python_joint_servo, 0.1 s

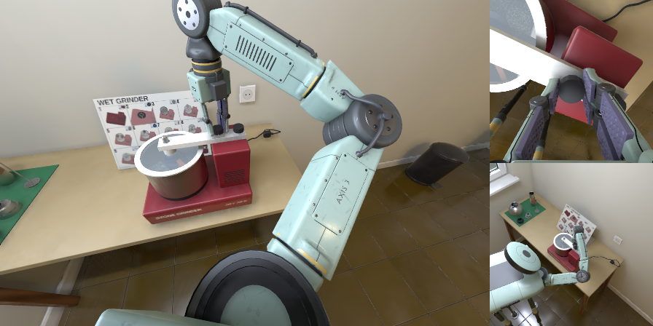R joints 35 108 -61 102 116 -113 -149, 620 147 1071, 0 0 -100, 73 -69 0, 29. Torso joints 617. Base. Head 8 47. Camera 235 11 1346, 68 9 -73, 14 -99 0
arm.servo_j([0.603, 1.891, -1.064, 1.789, 2.024, -1.966, -2.596])
arm.gripper.move(0.029)
torso.move(0.617)
base.move(0.000, 0.000, 0.000)
head.move(0.139, 0.821)

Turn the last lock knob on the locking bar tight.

arm.servo_j([0.639, 1.956, -1.112, 1.789, 2.071, -1.900, -2.236])
arm.gripper.move(0.018)
head.move(0.140, 0.820)
